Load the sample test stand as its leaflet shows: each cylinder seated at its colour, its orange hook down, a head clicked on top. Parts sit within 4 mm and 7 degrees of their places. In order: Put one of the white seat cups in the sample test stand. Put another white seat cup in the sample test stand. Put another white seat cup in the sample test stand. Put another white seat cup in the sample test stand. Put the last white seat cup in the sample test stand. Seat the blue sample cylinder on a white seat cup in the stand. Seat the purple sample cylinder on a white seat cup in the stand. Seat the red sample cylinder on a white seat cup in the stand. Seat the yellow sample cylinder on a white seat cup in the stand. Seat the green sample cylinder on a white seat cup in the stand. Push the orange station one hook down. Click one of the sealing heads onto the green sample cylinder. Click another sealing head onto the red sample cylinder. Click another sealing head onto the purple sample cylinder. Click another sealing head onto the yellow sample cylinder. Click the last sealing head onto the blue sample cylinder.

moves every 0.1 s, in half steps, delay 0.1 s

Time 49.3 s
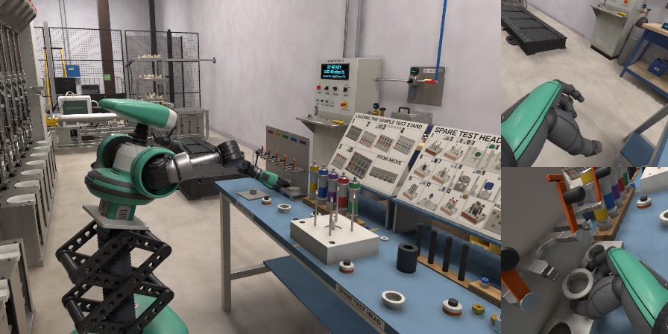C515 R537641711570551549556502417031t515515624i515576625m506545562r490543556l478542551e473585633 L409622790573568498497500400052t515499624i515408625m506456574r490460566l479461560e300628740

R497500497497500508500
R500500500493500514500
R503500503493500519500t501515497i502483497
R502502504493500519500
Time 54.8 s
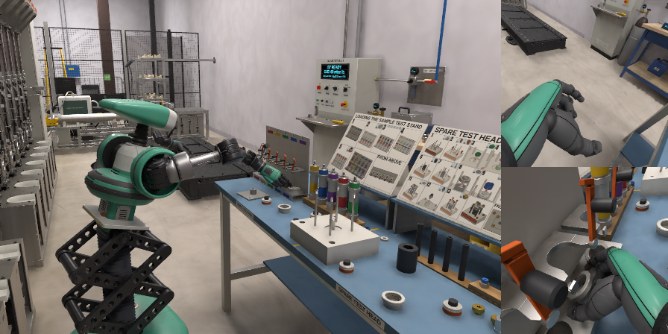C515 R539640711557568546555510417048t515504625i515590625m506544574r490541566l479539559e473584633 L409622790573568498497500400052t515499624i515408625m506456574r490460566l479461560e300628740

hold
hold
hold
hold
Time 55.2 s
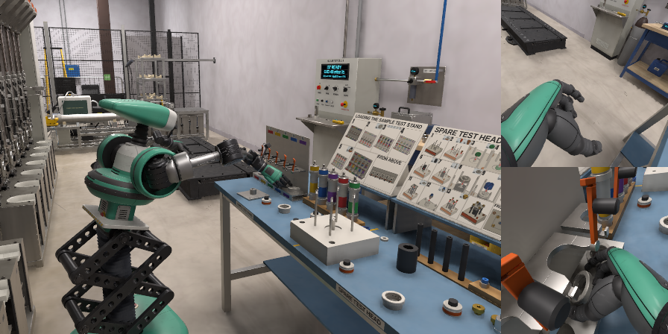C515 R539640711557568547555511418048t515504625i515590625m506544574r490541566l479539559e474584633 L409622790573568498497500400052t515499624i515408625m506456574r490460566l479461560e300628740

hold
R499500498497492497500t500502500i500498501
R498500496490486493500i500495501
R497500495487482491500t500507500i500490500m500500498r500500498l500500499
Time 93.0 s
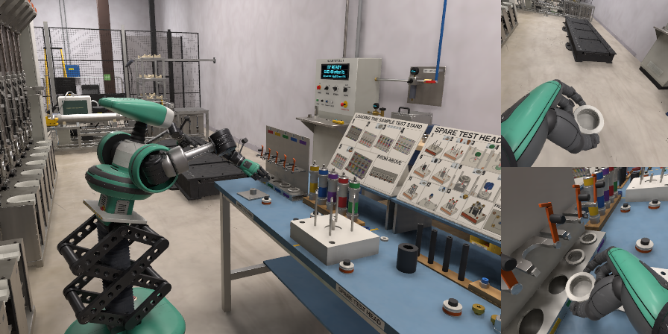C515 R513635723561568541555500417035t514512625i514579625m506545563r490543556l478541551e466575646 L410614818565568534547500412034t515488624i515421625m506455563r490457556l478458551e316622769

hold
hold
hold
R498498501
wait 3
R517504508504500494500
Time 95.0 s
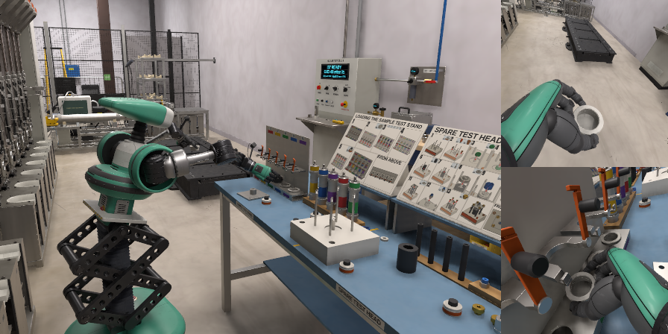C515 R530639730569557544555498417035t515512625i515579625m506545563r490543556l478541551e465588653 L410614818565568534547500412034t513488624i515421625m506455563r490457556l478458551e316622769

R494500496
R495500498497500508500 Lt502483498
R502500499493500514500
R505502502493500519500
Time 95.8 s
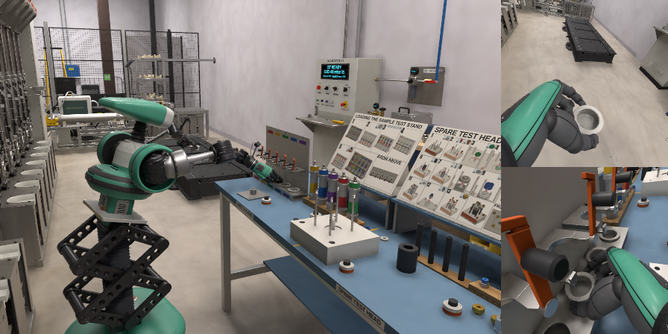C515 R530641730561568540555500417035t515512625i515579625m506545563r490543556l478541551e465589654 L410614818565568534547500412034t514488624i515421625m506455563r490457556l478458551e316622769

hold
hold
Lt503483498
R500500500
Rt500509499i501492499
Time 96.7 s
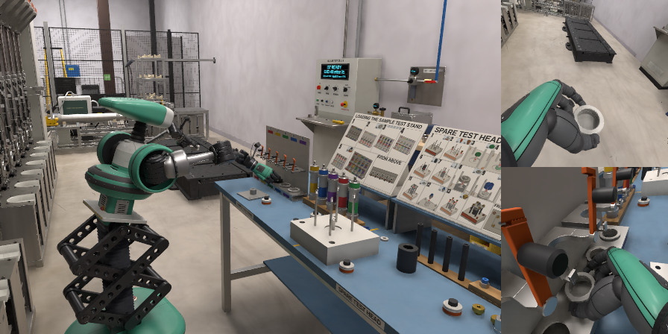C515 R530642730561568540555500417038t516510625i515581625m506545563r490543556l478541551e465589654 L410614818565568534547500412035t515488624i515421625m506455563r490457556l478458551e316622769

R472480487t500498500i500503500
R447462476t499492500i499509500m500499504r500499504l500500502
R422452463501498502500i500510500m500500506r500499503l500499503
R415444453499494503500i500507500m500500506r500498507l501498506
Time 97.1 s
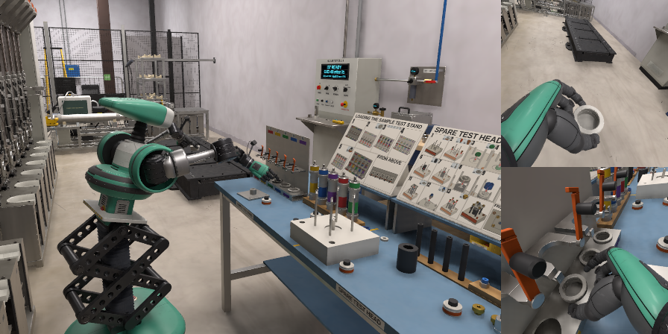C515 R518635725560568541556500417050t515503625i515591625m506544568r490542559l478541553e467583647 L410614818565568534547500412035t515488624i515421625m506455563r490457556l478458551e316622769

R424432445495488504500m500500506r500499504
R440418442490482507500m500499505l500500503
R455406441489478509500m500499504r500500502l500500502
R468398444487476510500r500499503
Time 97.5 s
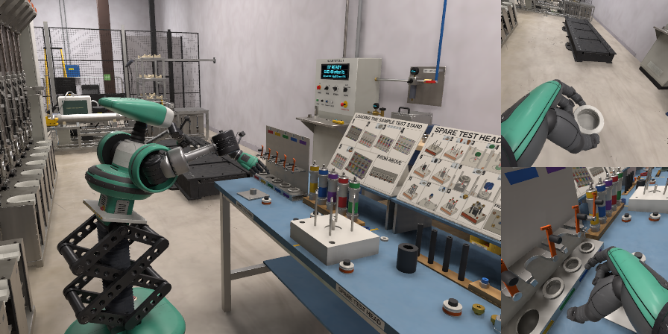C515 R507621715553572544565499424051t515501625i515592625m506544573r490541563l478540557e470572631 L410614818565568534547500412035t515488624i515421625m506455563r490457556l478458551e316622769

R479392450487474510500r500500502
R487386458487474510500r500500502l501500501
R497384464488474512500
R511386475488472512500e483466453
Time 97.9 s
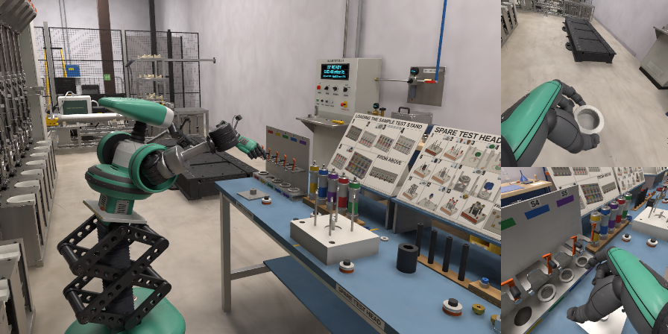C515 R504599706539580546577498437051t515501625i515592625m506543574r490540566l479539559e468564616 L410614818565568534547500412035t515488624i515421625m506455563r490457556l478458551e316622769

R526394490485470511500
R539416508487472510500
R545452521490478507500 Lt500483498
R537482523494486505500
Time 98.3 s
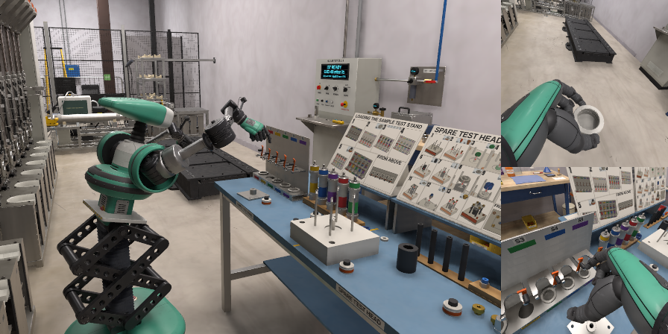C515 R511583707524586545589500454051t515501625i515592625m506543574r490540566l479539559e466560615 L410614818565568534547500412035t515488624i515421625m506455563r490457556l478458551e316622769

R519496513
R504498505500498500500
hold
hold
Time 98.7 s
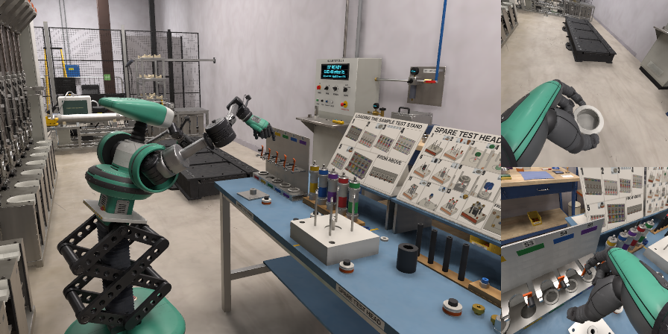C515 R513582709522587545589500455051t515501625i515592625m506543574r490540566l479539559e466560616 L410614818565568534547500412034t514488624i515421625m506455563r490457556l478458551e316622769

hold
B500496499
B500489497
B499480494
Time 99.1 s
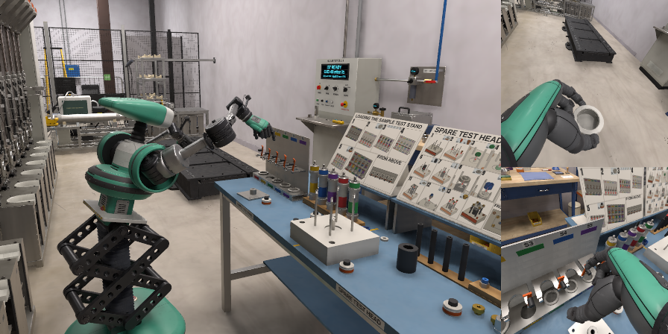C515 R513582707523587544589500455051t515501625i515592625m506543574r490540566l479539559e467560615 L411614817565568534546500411034t514488624i515421625m506455563r490457556l478458551e317622768

B498472491
B498464489
B498456487
R501500497 B498449485
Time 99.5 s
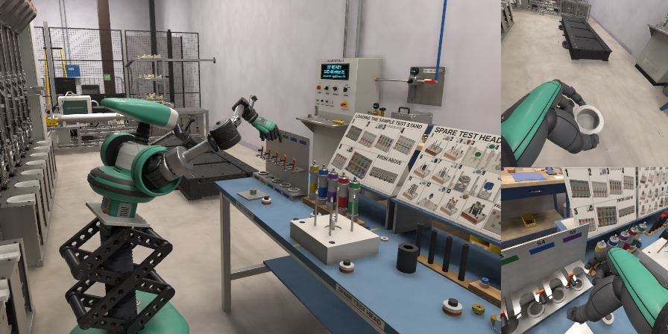C515 R523582691524587544588500452051t515501625i515592625m506543574r490540566l479539559e474560600 L424614803566568532544500410034t514488624i515421625m506455563r490457556l478458551e329622758

B497443483
B497438481
B496434480
B496430479
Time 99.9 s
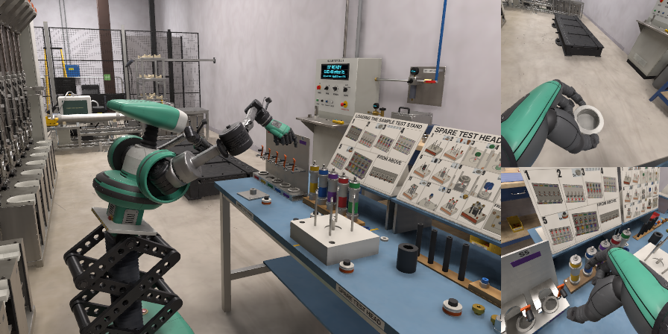C515 R539583662526587542585500448051t515501625i515592625m506543574r490540566l479539559e485560574 L446614779567568529539500408034t514488624i515421625m506455563r490457556l478458551e348622739

B495428478
B496426477
B496426477
B496426478
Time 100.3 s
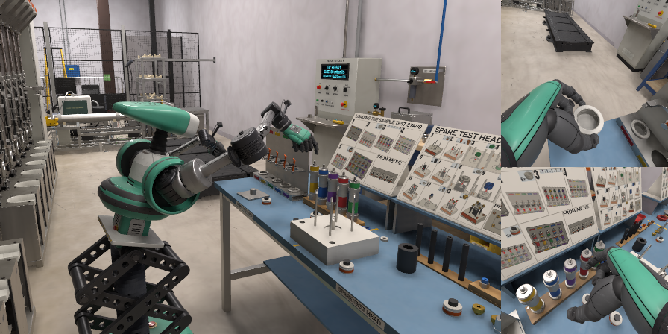C515 R556583626529587541582500442051t515501625i515592625m506543574r490540566l479539559e497560541 L471614749569568525533500406034t514488624i515421625m506455563r490457556l478458551e371622714

B495429479
B496432479
B496435480
B497440482
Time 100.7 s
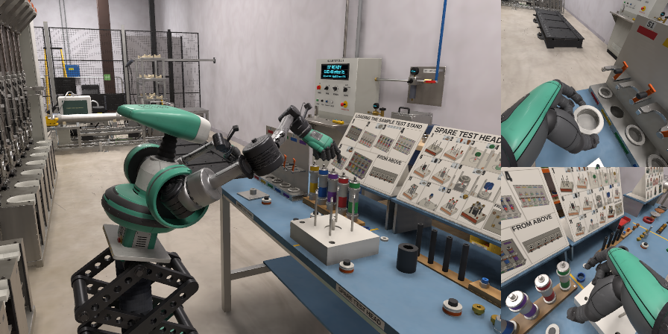C515 R570583590531587539578500438051t515501625i515592625m506543574r490540566l479539559e506560510 L492614718570568521528500404034t514488624i515421625m506455563r490457556l478458551e390622690

B497446484
B498452485
B498459487
B498467490
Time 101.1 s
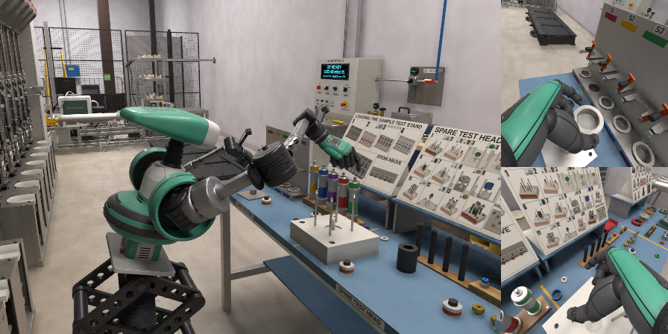C515 R580583562533587538575500434051t515501625i515592625m506543574r490540566l479539559e512560487 L508614694571568517524500403034t514488624i515421625m506455563r490457556l478458551e403622672

B499476493
B499484495
B500492497
hold
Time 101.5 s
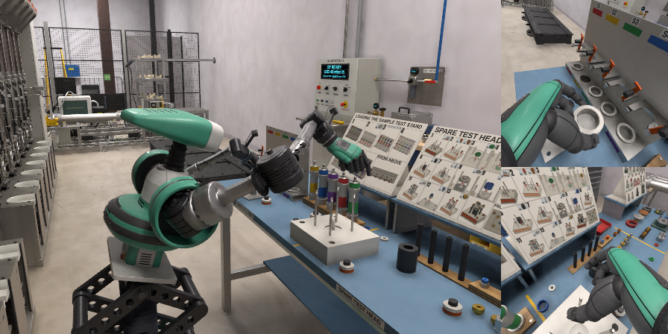C515 R582583555533587537575500433051t515501625i515592625m506543574r490540566l479539559e514560478 L512614687571568516522500403034t514488624i515421625m506455563r490457556l478458551e408622665

hold
hold
hold
hold
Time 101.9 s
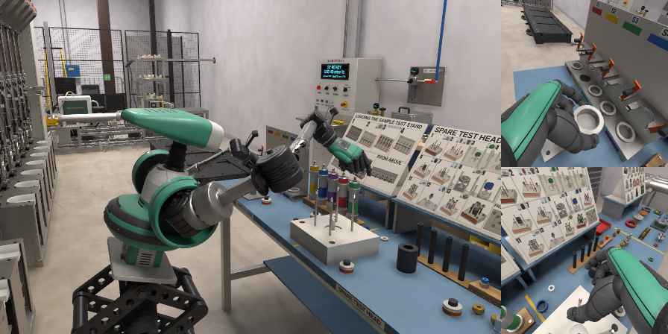C515 R582583555533587537574500433051t515501625i515592625m506543574r490540566l479539559e514560478 L512614688571568516522500403034t514488624i515421625m506455563r490457556l478458551e408622665

L474500496t502483498
L451502503
L437504536
L442504571e420466497
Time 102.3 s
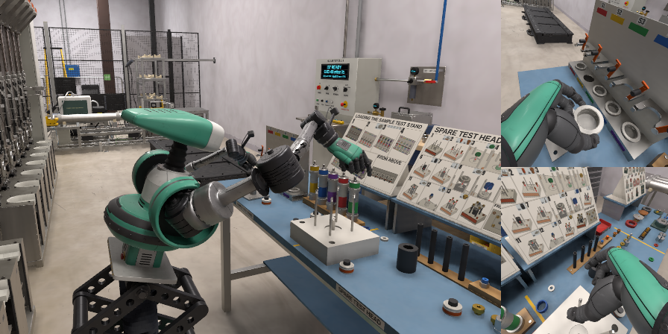C515 R582583555533587537575500433051t515501625i515592625m506543574r490540566l479539559e514560478 L502615692571568516522500403035t515488624i515421625m506455563r490457556l478458551e398617666

L460506600e452496491
L477512612e481516491
L490518617e498510496
L497528614e507502501
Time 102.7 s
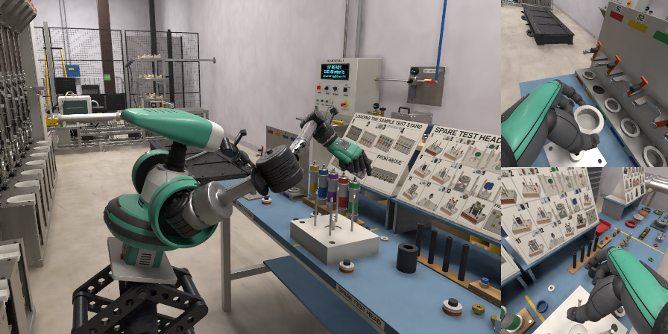C515 R582583555533587537574500433051t515501625i515592625m506543574r490540566l479539559e514560478 L498618714571568516522500402035t515488624i515421625m506455563r490457556l478458551e391617664

L506536609
L514544606
L522552600
L527556593
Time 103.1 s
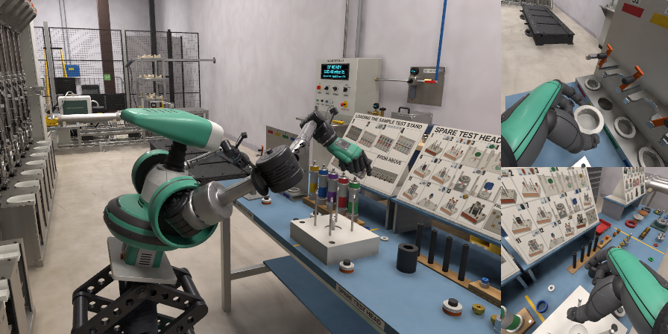C515 R582583555533587537574500433051t515501625i515592625m506543574r490540566l479539559e514560478 L500625732571569516522500402035t515488624i515421625m506455563r490457556l478458551e398619665

L525550574
L520536553
L510516526
L506504508
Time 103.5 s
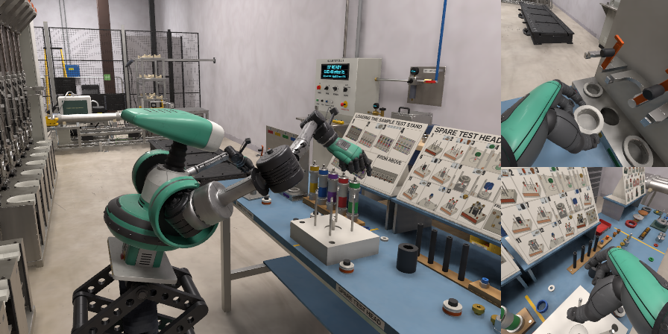C515 R582583555533587537574500433051t515501625i515592625m506543574r490540566l479539559e514560478 L504633744571568516522500402035t515488624i515421625m506455563r490457556l478458551e407623665

hold
hold
hold
hold
hold
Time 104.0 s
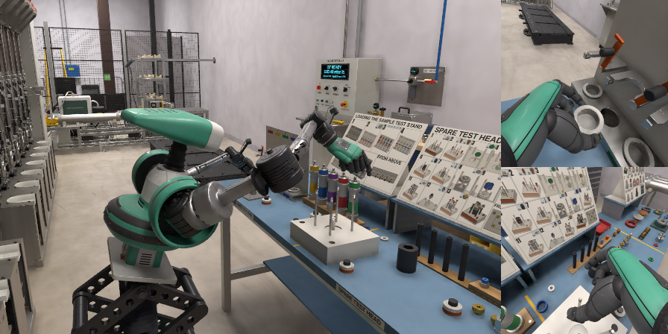C515 R582583555533587537574500433051t515501625i515592625m506543574r490540566l479539559e514560478 L504633744571568517522500403035t515488624i515421625m506455563r490457556l478458551e407623664

L499498498
hold
L499498498
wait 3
L517506508503500492500
L534514517505500487500
L554520526506500484500
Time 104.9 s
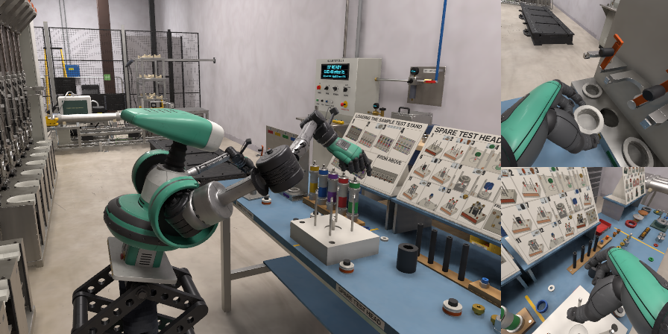C515 R582583555533587537574500433051t515501625i515592625m506543574r490540566l479539559e514560478 L506634745573566517522501403035t515488624i515421625m506455563r490457556l478458551e410625664

L562516529506498484500
L562510524506500489500
L550504517506500493500
L527500510
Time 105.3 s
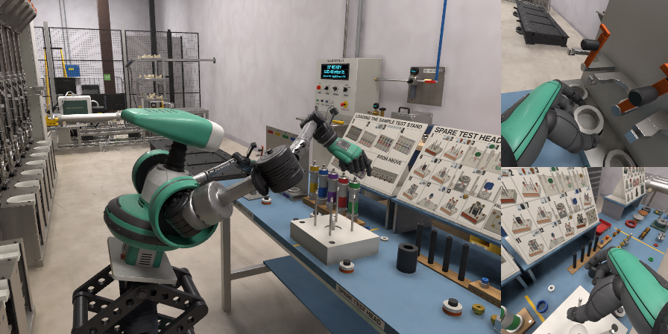C515 R582583555533587537574500433051t515501625i515592625m506543574r490540566l479539559e514560478 L519636751579558519522503402035t515488624i515421625m506455563r490457556l478458551e423626662

L510504502501498497500
L501504502
L500506500
L500506500
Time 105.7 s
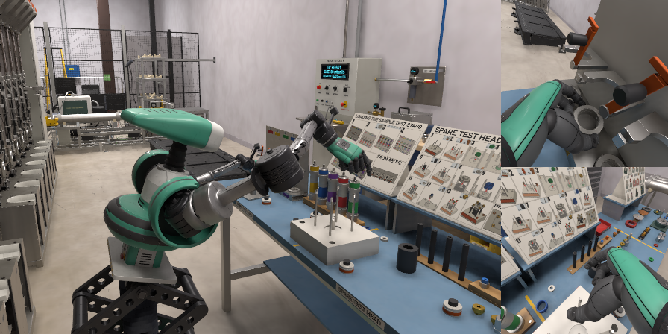C515 R582583555533587537574500433051t515501625i515592625m506543574r490540566l479539559e514560478 L520637752579557520523503403035t515488624i515421625m506455563r490457556l478458551e425626661

L499508498
L497504497
L492500497498500501500
L495498498497500508500
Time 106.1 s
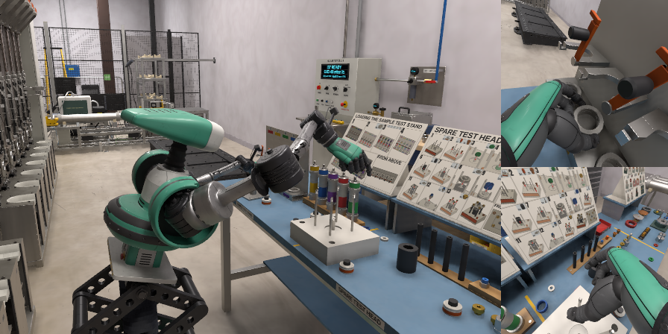C515 R582583555533587537574500433051t515501625i515592625m506543574r490540566l479539559e514560478 L520638751579557520523503403035t515488624i515421625m506455563r490457556l478458551e424627661

L502500499493500514500t500483498
L506504499493502519500
L506506499492502517500
L504510500494500511500
